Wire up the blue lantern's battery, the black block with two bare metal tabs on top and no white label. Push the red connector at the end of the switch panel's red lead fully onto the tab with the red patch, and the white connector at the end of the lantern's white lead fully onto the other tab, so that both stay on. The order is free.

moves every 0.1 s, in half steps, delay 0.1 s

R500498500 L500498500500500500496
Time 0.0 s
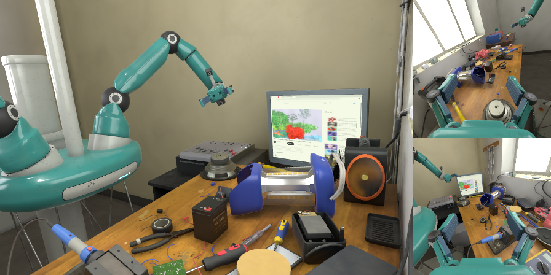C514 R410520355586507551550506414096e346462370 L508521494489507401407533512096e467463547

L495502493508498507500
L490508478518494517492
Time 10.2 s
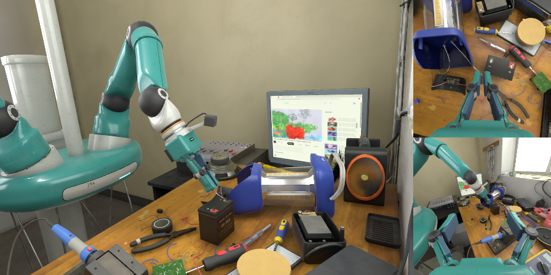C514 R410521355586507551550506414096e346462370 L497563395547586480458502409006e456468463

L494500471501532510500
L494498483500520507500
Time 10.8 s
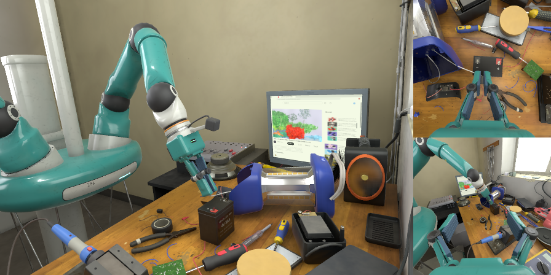C514 R410520355586507551550506414096e346462370 L496563390537589473442500419006e458470463

L500504500
L501510503
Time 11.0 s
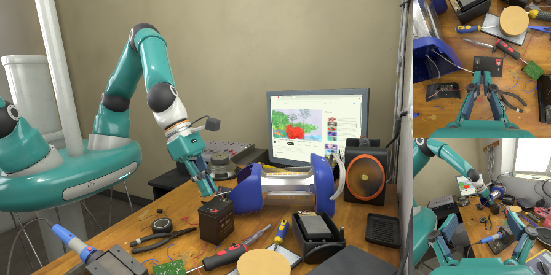C514 R410521355586507551550506414096e346462370 L496563390537589473442500419006e458470463

L501512503
L502508501
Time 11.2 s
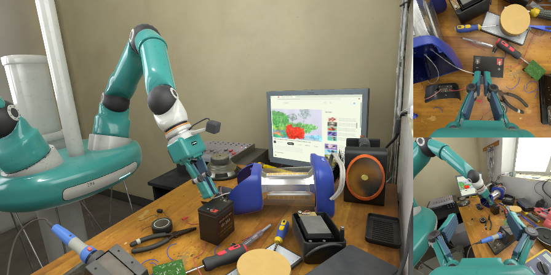C514 R410521355586507551550506414096e346462370 L497565391537589473442500419006e458471462

L500506500
L500508500
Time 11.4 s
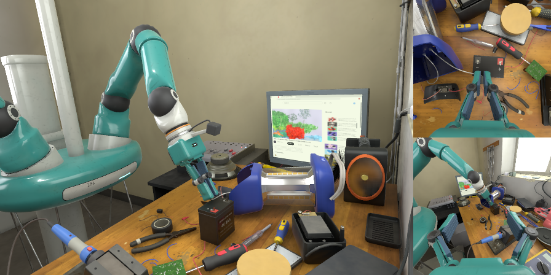C514 R410520355586507551550506414096e346462370 L497566390538589473442500419006e458471462

L499510502
R500498500 L500512500
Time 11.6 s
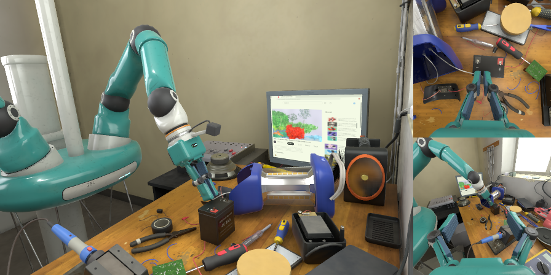C514 R410520355586507551550506414096e346462370 L497566391538588473442500419006e458471462

L500510500
L500506500500500500500
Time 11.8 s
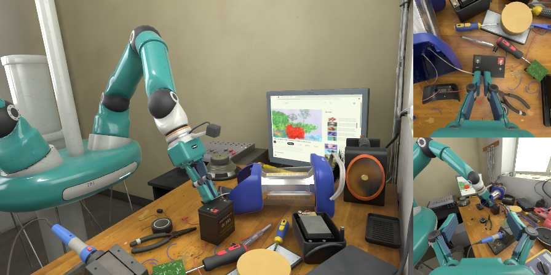C514 R410520355586507551550506414096e346462370 L496567390538588473442500419006e459472462

hold
hold
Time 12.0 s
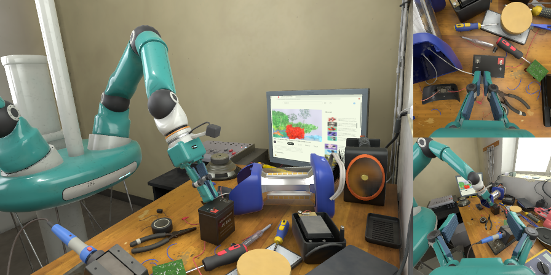C514 R410520355586507551550506414096e346462370 L496567390538588472442500419006e459472462

L499488502497500489500
L497472501494500478500
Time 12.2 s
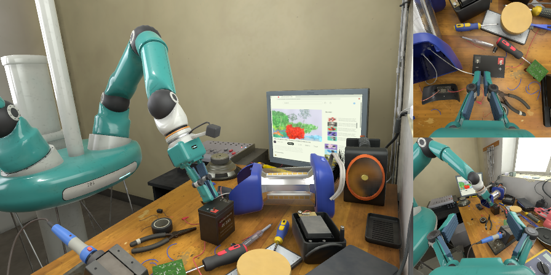C514 R410520355586507551550506414096e346462370 L497567391539588472442500419006e459472462

L498468499493500473500
L499476497493500468500
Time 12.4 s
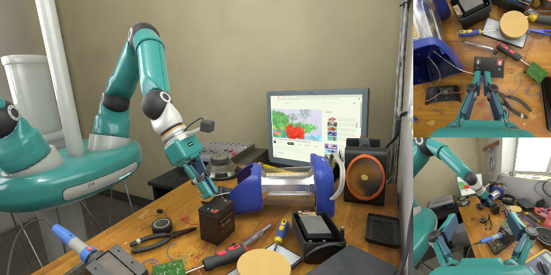C514 R410521355586507551550506414096e346462370 L496563391547583470442503419006e457470462

L504488498494500466500
L505492496493500464500
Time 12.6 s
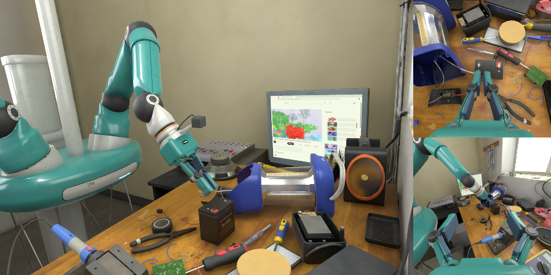C514 R410520355586507551550506414096e346462370 L497562390557576468442508419006e455468462

L506494497488500465500
L506494497481502468500
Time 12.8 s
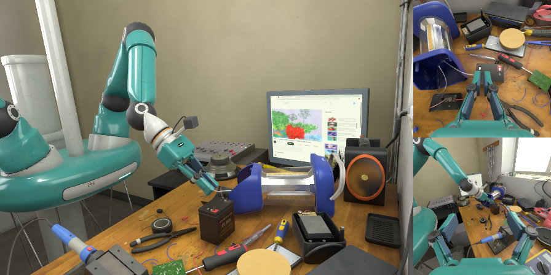C514 R410520355586507551550506414096e346462370 L497561390566567466444514418006e454469460

L505494499477506473500
L507496500472508477500
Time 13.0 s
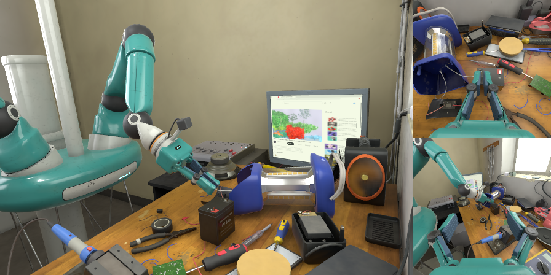C514 R410520355586507551550506414096e346462370 L498561390572556460444514418006e454471458

L509496501470508480500
L509498501471508483500
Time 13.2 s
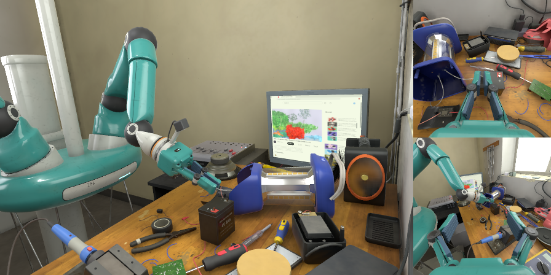C514 R410520355586507551550506414096e346462370 L499561390575546452443509418006e455473458

L511498497473508479500
L511502497476506474500
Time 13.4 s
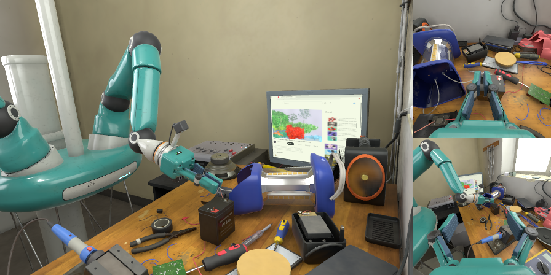C514 R410520355586507551550506414096e346462370 L500561390576535446441504419006e458477457

L511504497478504471500
L512504495476502470500
